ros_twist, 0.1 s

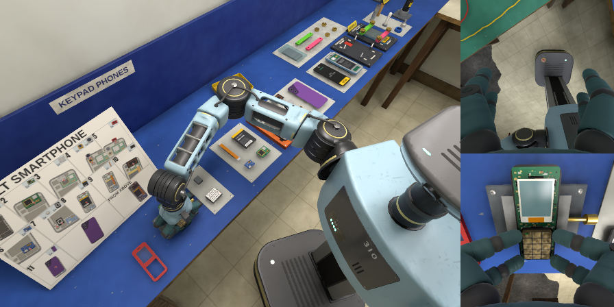R 486 -221 832, 0 0 -100, -87 -50 0, 31, tips 19 -24 109, 19 24 109, -19 24 109, -19 -24 109. L 363 194 1124, 0 0 -100, 0 -100 0, 112, tips 19 66 131, 19 -66 131, -19 -66 131, -19 66 131. Base. Camera 434 82 1600, -17 -53 -83, -96 28 2

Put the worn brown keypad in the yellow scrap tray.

right_twist: {linear: {x: -0.001, y: 0.003, z: -0.003}, angular: {x: 0.00, y: 0.00, z: 0.00}}
right_gripper: {position: 0.030}
right_thumb: {thumb_x: 0.000, thumb_y: 0.019, thumb_z: 0.001}
right_index: {index_x: 0.000, index_y: -0.026, index_z: 0.000}
right_middle: {middle_x: 0.000, middle_y: -0.019, middle_z: 0.000}
right_ring: {ring_x: 0.000, ring_y: 0.026, ring_z: 0.000}
left_twist: {linear: {x: 0.000, y: 0.000, z: 0.000}, angular: {x: 0.00, y: 0.00, z: 0.00}}
left_gripper: {position: 0.112}
left_thumb: {thumb_x: 0.000, thumb_y: 0.000, thumb_z: 0.000}
left_index: {index_x: 0.000, index_y: 0.000, index_z: 0.000}
left_middle: {middle_x: 0.000, middle_y: 0.000, middle_z: 0.000}
left_ring: {ring_x: 0.000, ring_y: 0.000, ring_z: 0.000}
cmd_vel: {linear: {x: 0.000, y: 0.000}, angular: {z: 0.00}}
